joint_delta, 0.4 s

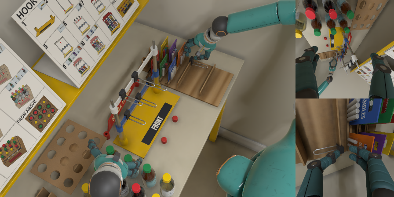R joints 74 94 -92 95 91 -36 19, 497 -502 84, 43 1 -90, 90 2 43, 21, tips 0 -20 145, 12 19 147, -12 18 147. L joints 88 72 -60 116 -84 57 67, 481 95 303, 36 -54 -76, 93 12 35, 126, tips 0 75 145, 12 -74 147, -12 -74 147. Torso joints 482. Base. Camera 168 352 1208, 30 -44 -85, -88 -48 -6

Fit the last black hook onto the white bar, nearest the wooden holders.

R474477493486476533519501t500500500i500500500m500500500 B500500500
